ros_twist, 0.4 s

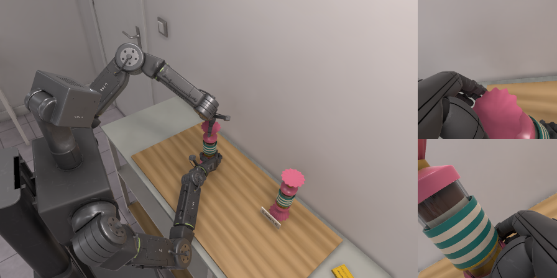R 566 162 78, 27 92 -30, 96 -28 0, 55, tips 13 9 105, 17 77 108, 3 76 105, -11 75 102, -23 76 91. L 567 161 238, 0 0 -100, -57 -83 0, 81, tips 12 10 103, 18 -89 104, 3 -88 106, -11 -88 102, -23 -84 88. Base. Camera 134 -605 1016, 35 63 -69, 89 -45 4

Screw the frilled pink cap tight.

right_twist: {linear: {x: 0.000, y: 0.000, z: 0.000}, angular: {x: 0.00, y: 0.00, z: 0.00}}
right_gripper: {position: 0.040}
right_thumb: {thumb_x: 0.000, thumb_y: 0.000, thumb_z: 0.000}
right_index: {index_x: 0.000, index_y: 0.000, index_z: 0.000}
right_middle: {middle_x: 0.000, middle_y: 0.000, middle_z: 0.000}
right_ring: {ring_x: 0.000, ring_y: 0.000, ring_z: 0.000}
right_little: {little_x: 0.000, little_y: 0.000, little_z: 0.000}
left_twist: {linear: {x: 0.001, y: 0.001, z: -0.002}, angular: {x: 0.00, y: 0.00, z: -0.57}}
left_gripper: {position: 0.062}
left_thumb: {thumb_x: 0.000, thumb_y: -0.017, thumb_z: 0.003}
left_index: {index_x: -0.001, index_y: 0.017, index_z: 0.003}
left_middle: {middle_x: 0.000, middle_y: 0.000, middle_z: 0.000}
left_ring: {ring_x: 0.001, ring_y: 0.008, ring_z: 0.000}
left_little: {little_x: 0.000, little_y: -0.002, little_z: -0.002}
cmd_vel: {linear: {x: 0.000, y: 0.000}, angular: {z: 0.000}}
